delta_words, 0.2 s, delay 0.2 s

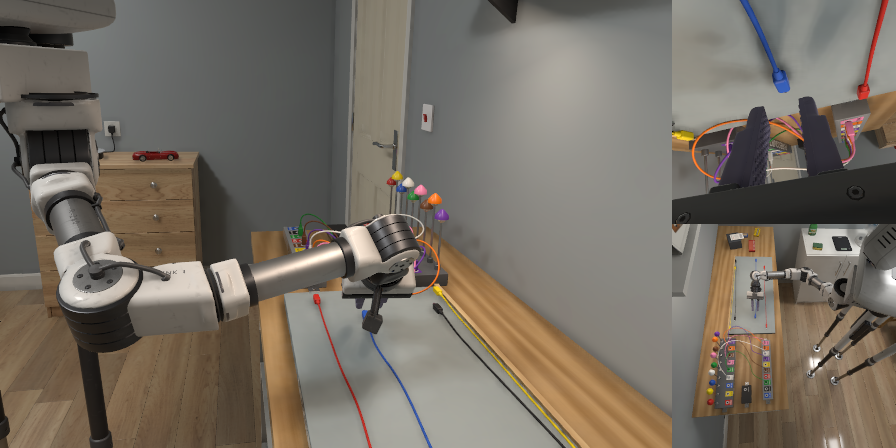R 68 373 819, -6 71 71, -100 0 -8, 24. Base. Camera 442, 1 28 96, 100 -3 0

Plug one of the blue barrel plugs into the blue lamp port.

R left 2 down 23 away 23 tipaway 0 B500500500
